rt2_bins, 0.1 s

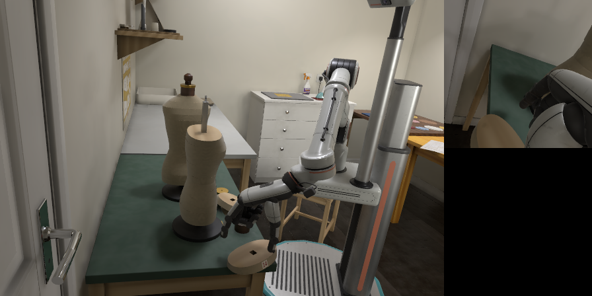R 333 654 70, 10 15 -98, 99 -3 10, 80, tips 21 -3 177, 21 136 178, 9 62 106, -14 57 94, -30 56 84. Base. Camera 280 1464 608, 17 -93 -32, -97 -21 8

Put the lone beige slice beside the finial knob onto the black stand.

0 128 128 128 132 126 114 104 128 128 128 128 128 128 128 128 128 128 128 128 128 128 128 128 128 128
